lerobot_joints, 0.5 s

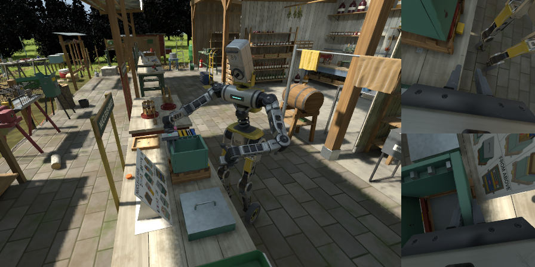R joints 55 30 -47 70 -110 74 -34, 592 -159 197, 25 42 -87, 86 -51 0, 18. L joints 47 41 -56 83 -86 87 -88, 421 157 148, -29 -50 -82, -87 50 0, 32. Torso joints 475. Base. Camera 1234 778 901, -62 -64 -46, -71 70 -1
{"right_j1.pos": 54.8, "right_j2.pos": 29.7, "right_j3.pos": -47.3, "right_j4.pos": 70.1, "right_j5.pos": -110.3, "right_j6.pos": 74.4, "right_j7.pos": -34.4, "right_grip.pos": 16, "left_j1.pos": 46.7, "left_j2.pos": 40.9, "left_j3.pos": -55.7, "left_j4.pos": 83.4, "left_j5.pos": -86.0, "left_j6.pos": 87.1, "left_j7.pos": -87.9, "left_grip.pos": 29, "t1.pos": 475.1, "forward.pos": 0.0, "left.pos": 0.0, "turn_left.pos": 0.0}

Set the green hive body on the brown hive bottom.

{"right_j1.pos": 53.7, "right_j2.pos": 28.8, "right_j3.pos": -47.8, "right_j4.pos": 67.2, "right_j5.pos": -109.8, "right_j6.pos": 72.7, "right_j7.pos": -36.7, "right_grip.pos": 0, "left_j1.pos": 46.6, "left_j2.pos": 40.9, "left_j3.pos": -55.7, "left_j4.pos": 83.5, "left_j5.pos": -86.0, "left_j6.pos": 87.0, "left_j7.pos": -87.9, "left_grip.pos": 29, "t1.pos": 475.4, "forward.pos": 0.0, "left.pos": 0.0, "turn_left.pos": 0.0}
